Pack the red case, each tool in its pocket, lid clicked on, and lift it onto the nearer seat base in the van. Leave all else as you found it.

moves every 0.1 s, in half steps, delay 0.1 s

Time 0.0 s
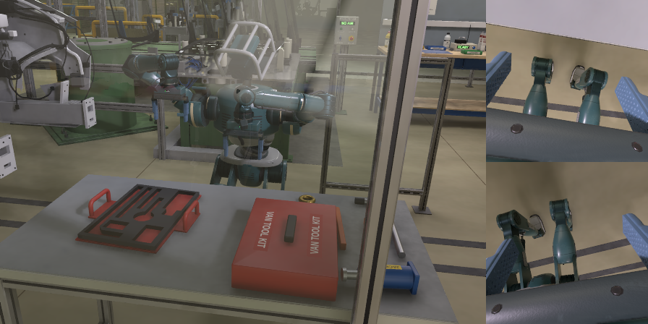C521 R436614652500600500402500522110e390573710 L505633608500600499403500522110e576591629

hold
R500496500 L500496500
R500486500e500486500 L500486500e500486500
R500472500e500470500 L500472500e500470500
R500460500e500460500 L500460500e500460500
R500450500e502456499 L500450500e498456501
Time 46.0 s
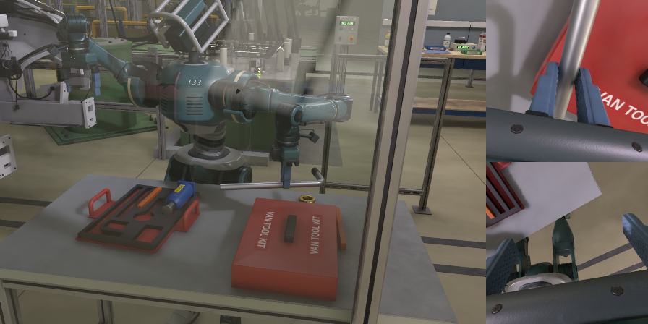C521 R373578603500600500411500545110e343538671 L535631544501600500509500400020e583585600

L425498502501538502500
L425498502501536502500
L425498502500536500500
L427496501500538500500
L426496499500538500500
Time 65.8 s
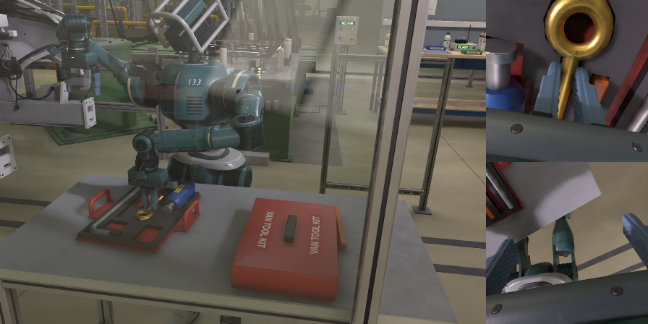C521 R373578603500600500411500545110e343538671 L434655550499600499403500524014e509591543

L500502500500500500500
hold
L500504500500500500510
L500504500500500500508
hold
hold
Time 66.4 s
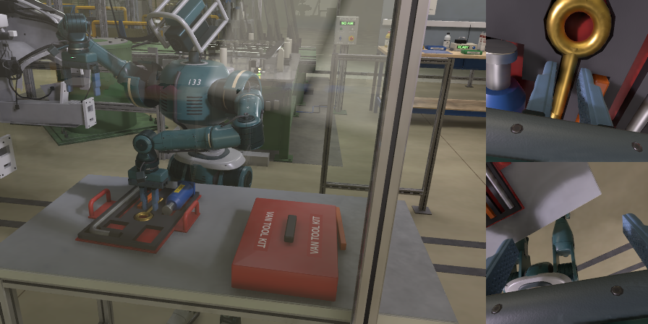C521 R373578603500600500411500545110e343538671 L434655550499600499403500525023e509591543

L500500500
L500478500
L502448499
L506420498500498500500
L516410497500494500500
L539422491500484500500
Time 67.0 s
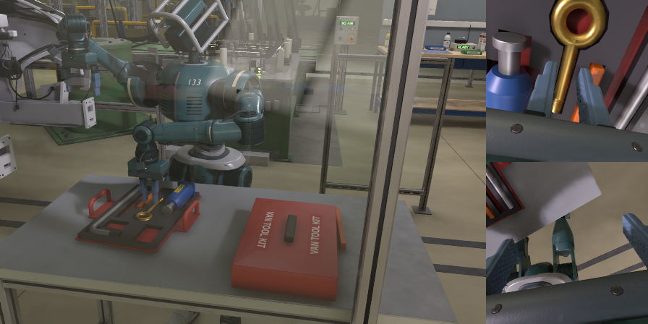C521 R373578603500600500411500545110e343538671 L435646550499600499403500524022e510586543

L563444488500474500510
L569470486502466499500
L563488486502464499500
L555498488499464498500
L551500490499462498500e551494513
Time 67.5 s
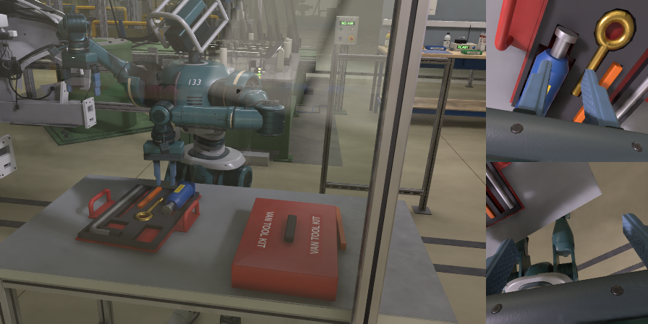C521 R373578603500600500411500545110e343538671 L449633547499600500400499501032e525581544

L549500490500462500500e549490515
L549500490500462500500e545494517
L549500490500462500500e548504518
L551500490502464499500e544506519
L551500490502464499500e545502521
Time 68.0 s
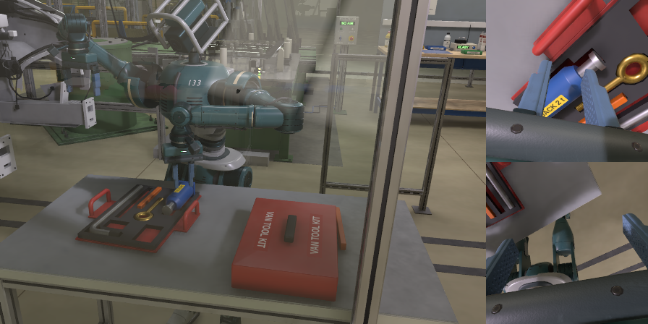C521 R373578603500600500411500545110e343538671 L463633544500600499406499466032e538580549

L549502490499462498500e543500522
L549500490499462498500
L549498490500464500500
L550498492500464500500
L550500492500462500500
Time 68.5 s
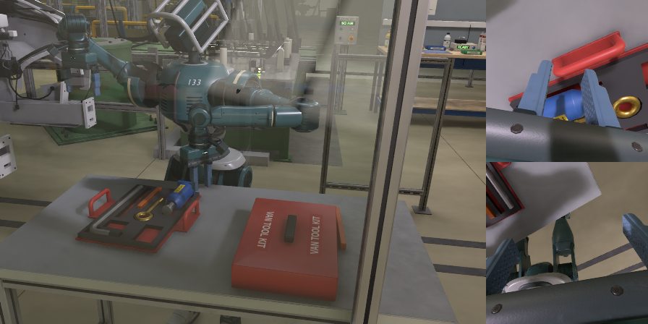C521 R373578603500600500411500545110e343538671 L476633541500600499423500436032e550580555

L550502492499462498500
L550502492499464498500
L551500494500464500500
L551498494500462500500
L551500496500462500500
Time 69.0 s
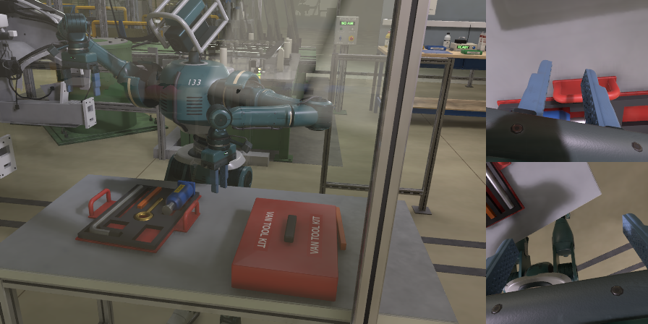C521 R373578603500600500411500545110e343538671 L490633539500600499449499414032e561581563

L551500496500464500500
L549500496500464500500
L549500496499462498500
L550500498499462498500
L552500498500464500500
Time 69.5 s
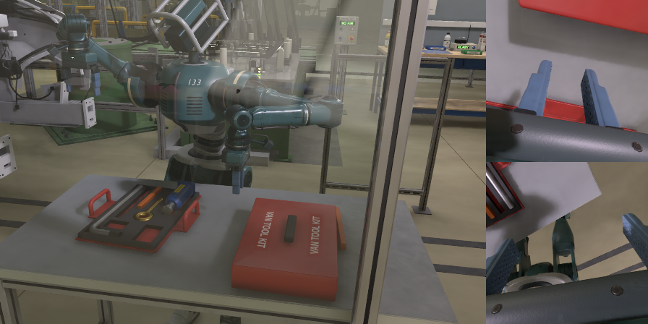C521 R373578603500600500411500545110e343538671 L503633538500600499482499402032e570582573

L552500500502464499500
L551500500502462499500
L551500500500462500500
L551500500499464498500
L551500502499464498500
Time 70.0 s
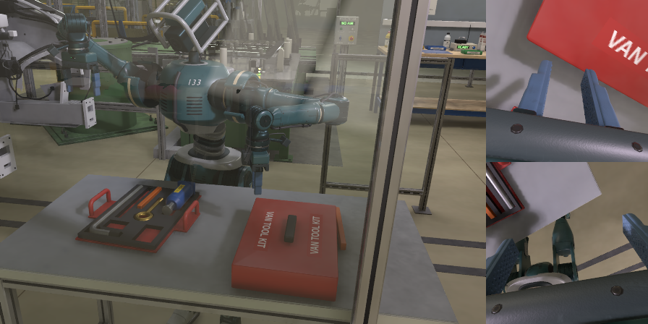C521 R373578603500600500411500545110e343538671 L517633538500600500516500401032e577583583

L551500502500462500500
L551500502500462500500
L549500503500464500500
Re500500500 L550500505499464498500e514510535
L550500505499462498500
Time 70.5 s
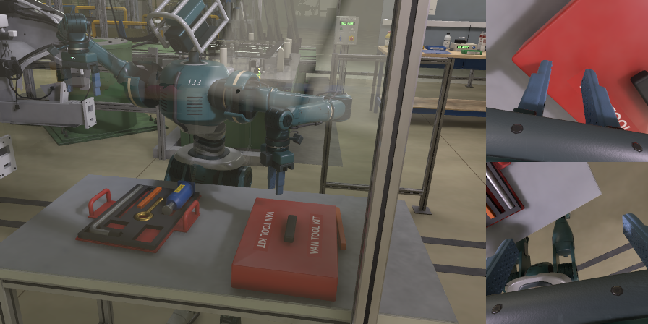C521 R373578603500600500411500545110e343538671 L531633539500600500549500413032e581583594

L550498505500462500500
L551500507500464500500
L551500507500464500500
L551500507499462498500
L551500507499462498500
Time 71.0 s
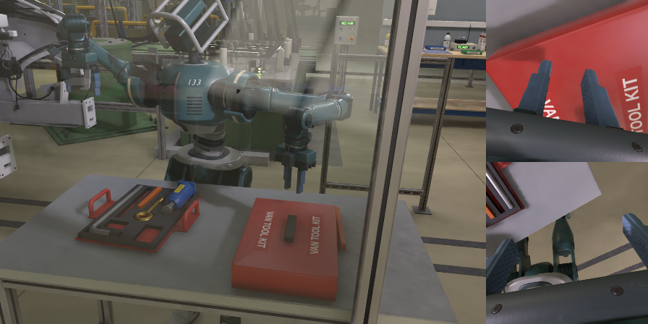C521 R373578603500600500411500545110e343538671 L544633540500600500576500434032e584584603

L551500507500464500500
L551500507500464500500
L554500505500462500500e502510527
L563500507500462500500
L573500510500464500500
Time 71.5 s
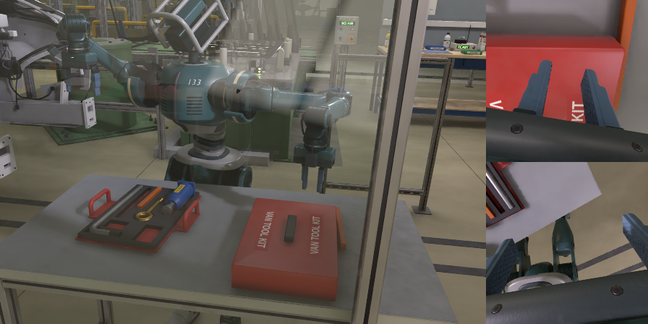C521 R373578603500600500411500545110e343538671 L558633542500600500593500464032e585585611

L587504514499472498500
L590510512499480498500
L566526508
L533538504e500504506
L509528501e499508504
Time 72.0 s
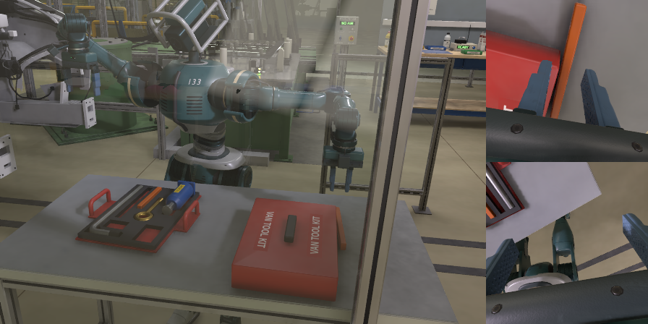C521 R373578603500600500411500545110e342538671 L579635545500600500599500487032e586585619

hold
L500500500500500500500
hold
hold
L497524499500498500500
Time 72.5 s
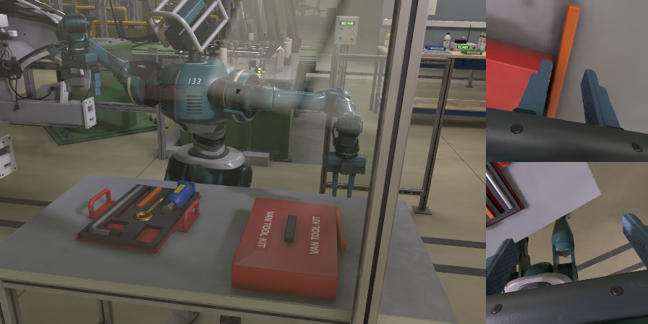C521 R373578603500600500411500545110e342537671 L580639545500600500599500486032e586586620

L496552499501496502500
L498566501
L500566500e500508494
L500558500e499510498
L500544500
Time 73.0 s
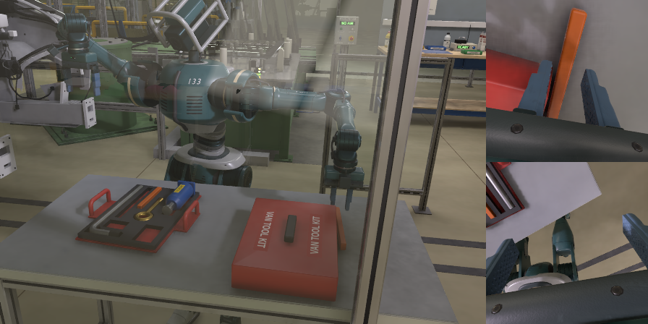C521 R373578603500600500411500545110e343538671 L579652545500600501599501488032e586586618

L499524498
hold
hold
L501500502498500501468
L501500502
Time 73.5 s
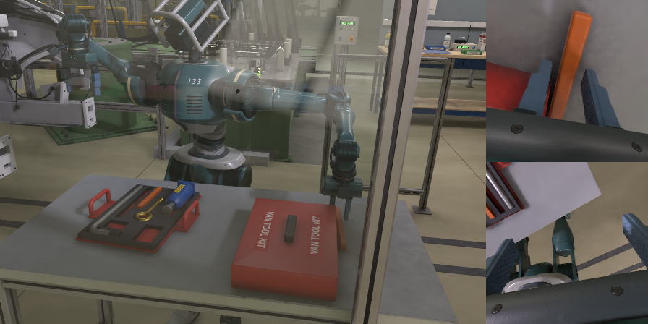C521 R373578603500600500411500545110e342537671 L579658544500600501599501488032e586587617

hold
hold
hold
hold
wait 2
L499472498
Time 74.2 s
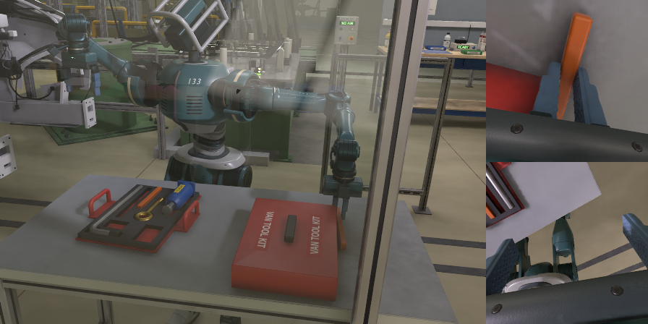C521 R373578603500600500411500545110e342537671 L579658545499600500599501488015e586587618

L499444498
L496416499e501498508
L489400497e501498502
L464402493e500494487
L437420487500502500500e499496471
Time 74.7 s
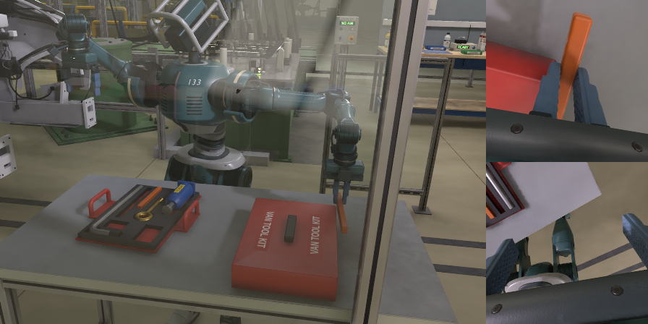C521 R373578603500600500411500545110e343538671 L578642544499600500599501488015e586586619

L412450482e498500461
L399476480500502500500
L393492480500502500500
L391498481500504500500
L391500481
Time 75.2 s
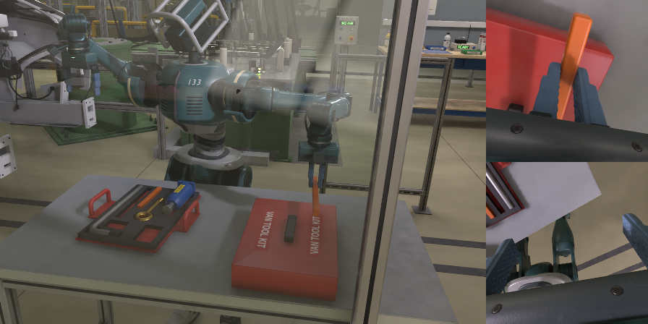C521 R373578603500600500411500545110e343538671 L556630540500600500599500487015e585585609

L391500481
L391500483501502502500
L390498486499504503500
L389498490498504501500
L389500494
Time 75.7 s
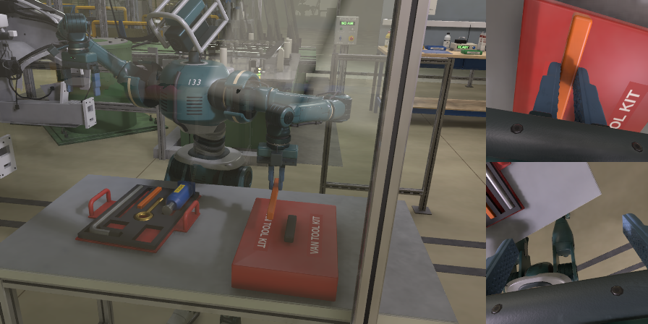C521 R373578603500600500411500545110e343538671 L526630536500600501599500484015e579583588

L391500500500502500500
L391498506499504503500
Re500500500 L391498515499504503500e441490429
L392500523500504500500e433484431
L393498527e428488433
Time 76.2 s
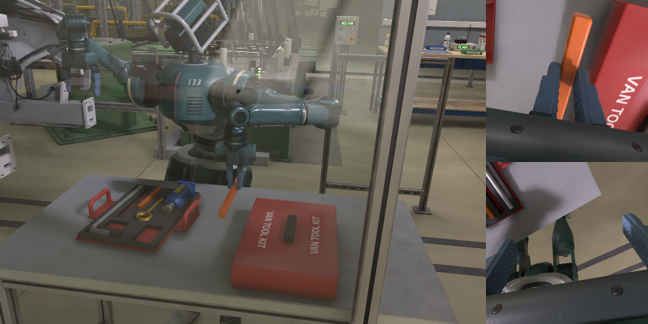C521 R373578603500600500411500545110e343538671 L497630537500600500598500481015e565581567

L395498532498502501500e423496439
L397500540499502503500e421496446
L399500546499504503500e412490451
L401498551e412494455
L405498556500502500500e407492461
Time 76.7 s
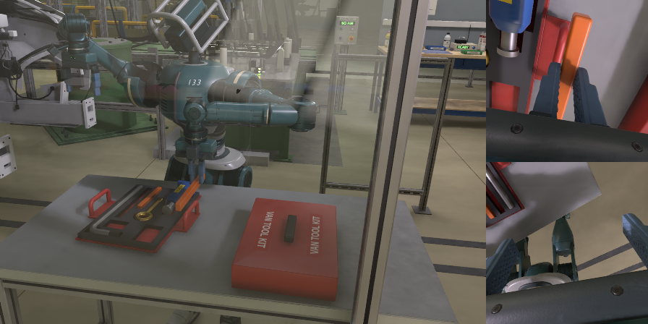C521 R373578603500600500411500545110e343538671 L469630546500600500598500479015e544579551

L408498560500504500500
L408498560
L408498560
L409500562501502502500
L410506559
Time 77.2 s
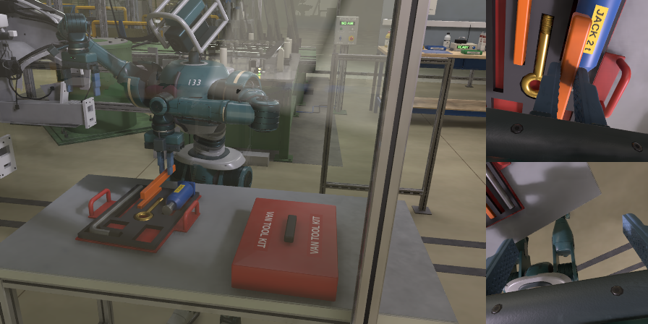C521 R373578603500600500411500545110e343538671 L444630562500600500597500477015e516577543

L416518557498502501500
L433544545
L452566533
L476568516
L491554505
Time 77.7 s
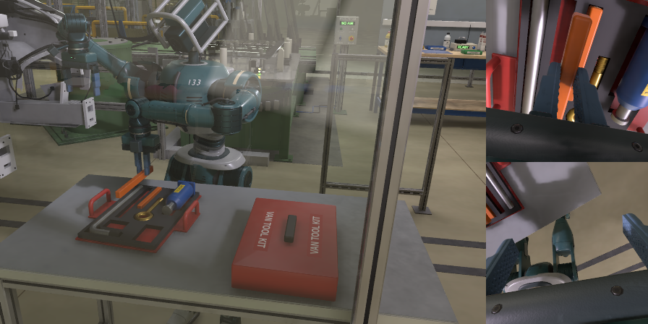C521 R372578603500600500411500545110e343538671 L424638575500600500597500475015e492581544

L500530500
hold
hold
hold
hold
L499506498
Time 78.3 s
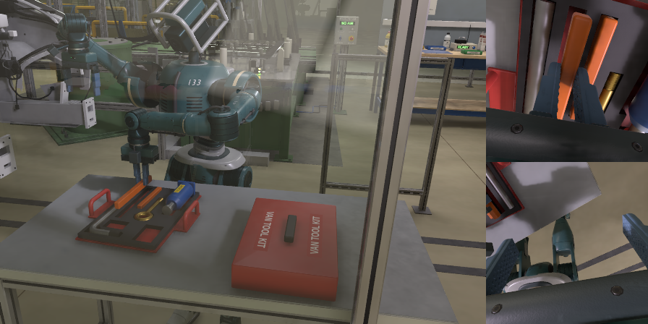C521 R373578603500600500411500545110e343538671 L423646576500600500597500475015e491586545

L497516499498500501500
L498524501
L498528501
L500524500
L500518500
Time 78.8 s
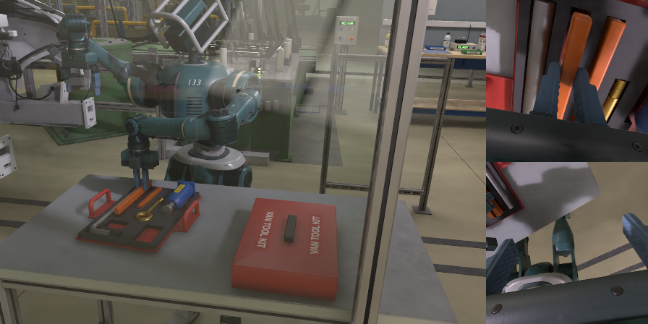C521 R373578603500600500411500545110e343538671 L422652576500600499597500475015e491588545

L500516500
L500516500
L500512500
L500508500
hold
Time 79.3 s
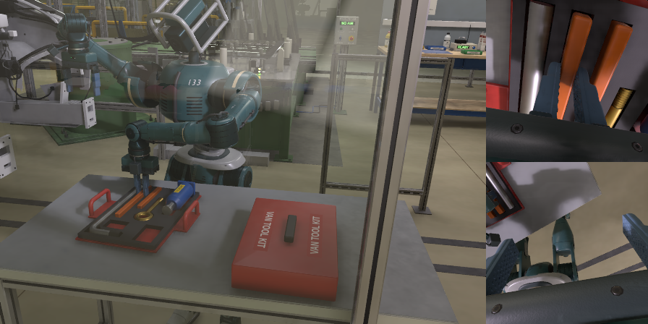C521 R373578603500600500411500545110e343538671 L422656576500600499597500475015e490591545

hold
L500502500500500500510
L500502500500500500508
hold
hold
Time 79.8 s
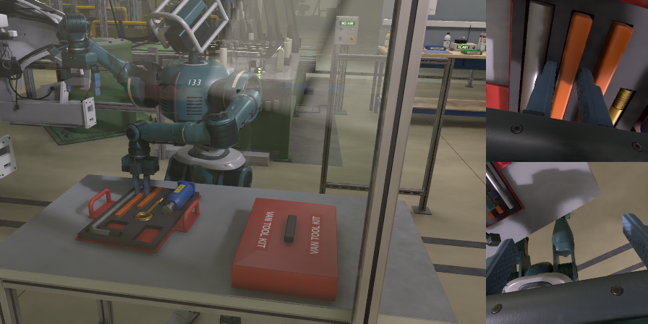C521 R373578603500600500411500545110e343538671 L422656576499600499597500475023e490591545

L500488500
L500462500e501472497
L503432497
L508410493
L524410484
L548426467
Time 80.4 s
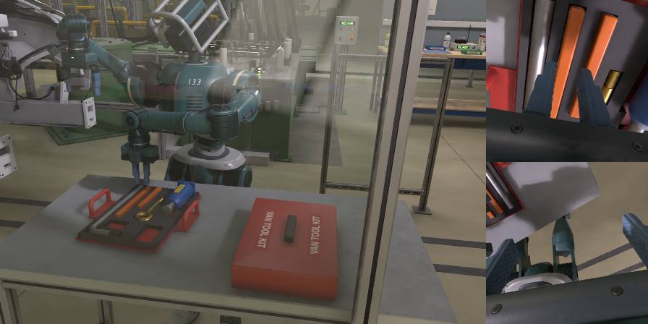C521 R373578603500600500411500545110e343538671 L423643575499600499597501475023e492583544

L573452453502498499527
L589476444
L594494440
L596500439
L594500440499498498500
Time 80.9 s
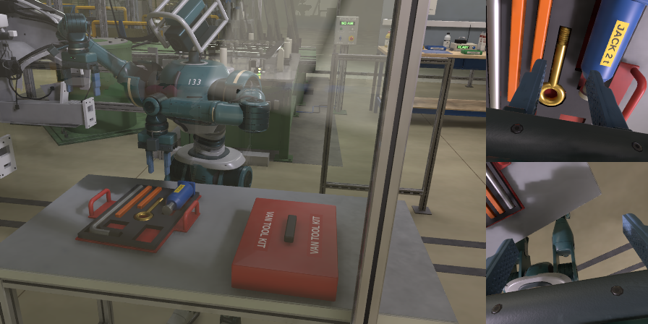C521 R373578603500600500411500545110e342538671 L442631563499600500597501476048e515578543

L594500440
L596500439
L596500439500498500500
L596500439e586498545
L594502440
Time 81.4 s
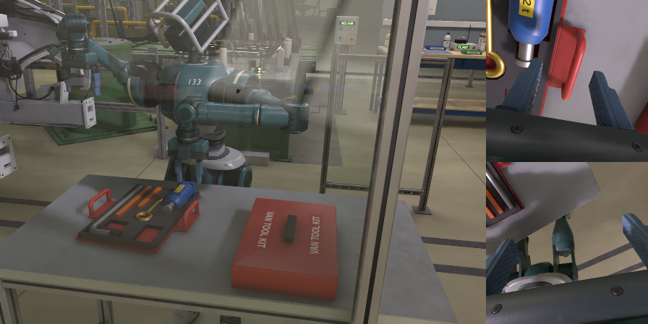C521 R373578603500600500411500545110e342538671 L468631547499600499597501477050e543580551

L593500438
L595500437499498498500
L596500439
L596500439500498500500
L593500438500498500500
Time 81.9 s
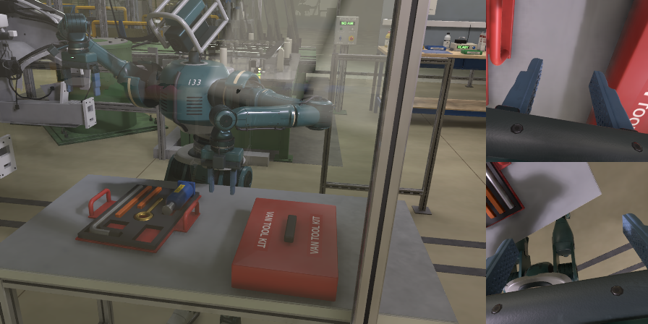C521 R373578603500600500411500545110e343538671 L493631530499600499598500479050e561581563

L593500438
L596500439499498498500
L596500439
L592502440500498500500
L590500441
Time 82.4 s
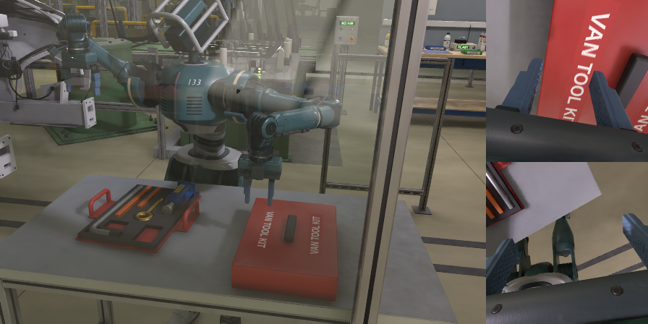C521 R373578603500600500411500545110e343538671 L519631514499600500598501480050e568582571

L576500450
L552500466
L531500479
L520500485
L512500492
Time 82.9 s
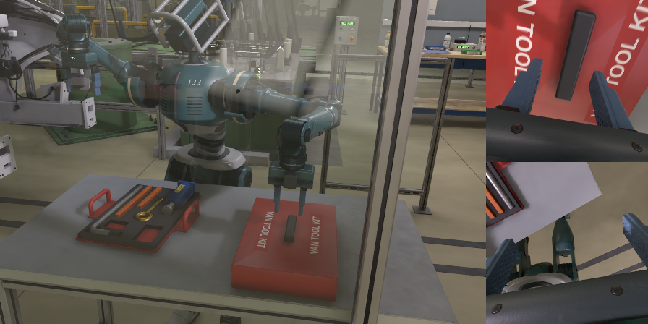C521 R373578603500600500411500545110e343538671 L536631503499600500598501481050e568582571

L505500496
hold
hold
hold
Re500500500 L494500477e484492482
L489500453
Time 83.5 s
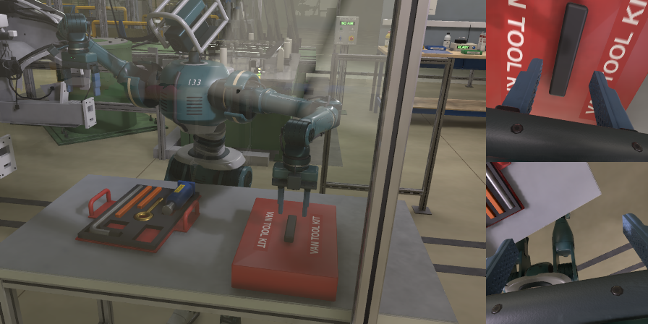C521 R373578603500600500411500545110e343538671 L538631501499600500598501481050e568582570

L484500438499500498500
L486506439
L490528457
L494552477
L499558492
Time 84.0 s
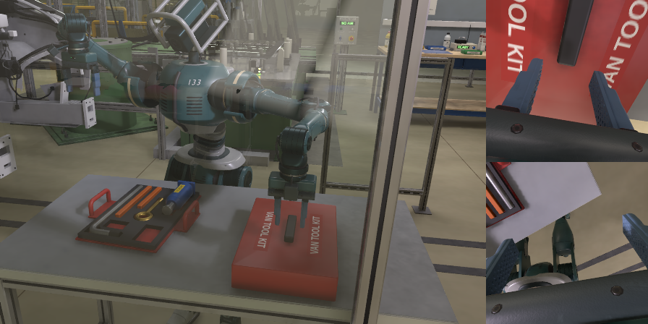C521 R372578603500600500411500545110e343538671 L535634488500600500598500481050e557582560

L499548498
L500526500
hold
L500500500
L500500500500500500460
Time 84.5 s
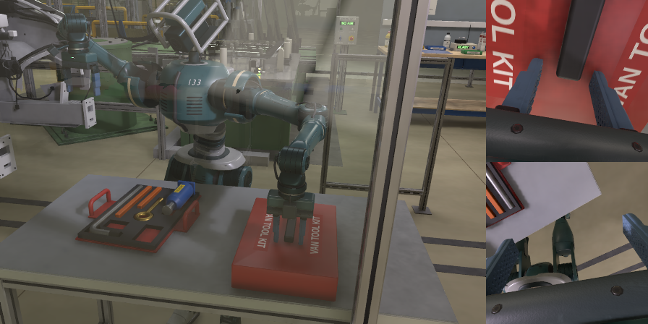C521 R373578603500600500411500545110e343538671 L534644487500600500598500481050e556585559

L500500500500500500460
L500500500500500500460
L500500500500500500462
hold
hold
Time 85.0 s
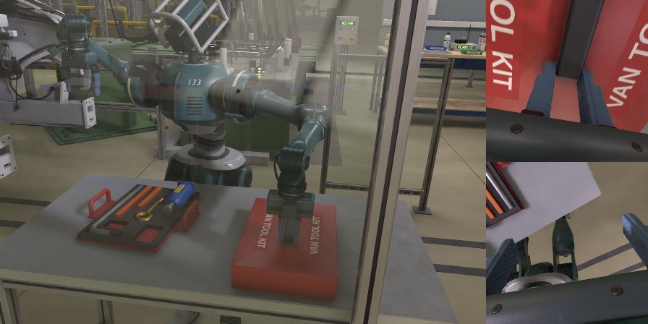C521 R373578603500600500411500545110e343538671 L534644487500600500598500481024e556585559

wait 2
L500472500
L500442500
L501418502
L502412512
L509434541500510500500
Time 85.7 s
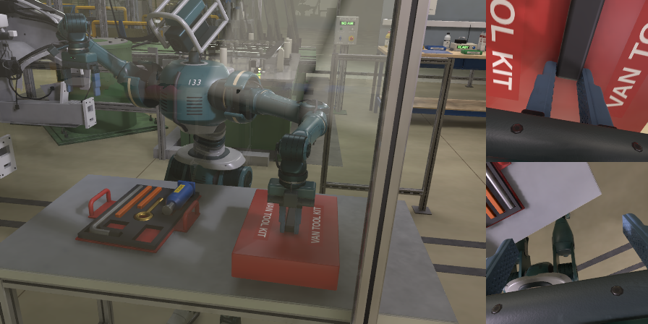C521 R373578603500600500411500545110e343538671 L535634487500600499598500481024e557582559

L517466572500522500500
L522488579503530501500
L518496568503536501500
L515498560503538501500
L515498558504538499500
